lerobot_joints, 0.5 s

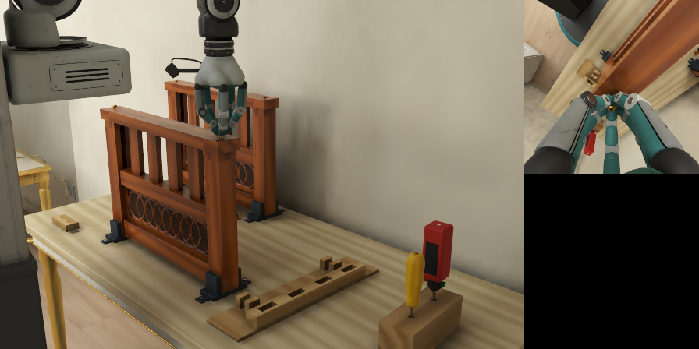R joints 11 15 144 1 21 -8, 368 -55 376, 0 0 -100, 100 -6 0, 0, tips 0 -9 145, 8 -2 146, 4 6 145, -4 6 145, -8 -3 145. Torso joints 892. Base. Camera -218 -1111 650, 52 80 -30, 84 -55 -1
{"j1.pos": 10.5, "j2.pos": 15.0, "j3.pos": 143.7, "j4.pos": 0.7, "j5.pos": 21.3, "j6.pos": -7.7, "grip.pos": 0, "thumb_x.pos": 0.0, "thumb_y.pos": -8.6, "thumb_z.pos": 145.3, "index_x.pos": 7.5, "index_y.pos": -2.3, "index_z.pos": 145.7, "middle_x.pos": 4.4, "middle_y.pos": 6.4, "middle_z.pos": 145.3, "ring_x.pos": -4.3, "ring_y.pos": 6.1, "ring_z.pos": 145.0, "little_x.pos": -8.0, "little_y.pos": -2.5, "little_z.pos": 144.9, "t1.pos": 892.0, "forward.pos": 0.0, "left.pos": 0.0, "turn_left.pos": 0.0}

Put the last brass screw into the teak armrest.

{"j1.pos": 10.5, "j2.pos": 15.8, "j3.pos": 143.7, "j4.pos": 0.8, "j5.pos": 20.4, "j6.pos": -7.7, "grip.pos": 0, "thumb_x.pos": 0.0, "thumb_y.pos": -3.9, "thumb_z.pos": 142.4, "index_x.pos": -1.0, "index_y.pos": 0.6, "index_z.pos": 140.2, "middle_x.pos": -1.1, "middle_y.pos": -0.6, "middle_z.pos": 139.8, "ring_x.pos": -0.8, "ring_y.pos": -0.4, "ring_z.pos": 140.5, "little_x.pos": -1.0, "little_y.pos": 0.5, "little_z.pos": 140.4, "t1.pos": 892.0, "forward.pos": 0.0, "left.pos": 0.0, "turn_left.pos": 0.0}
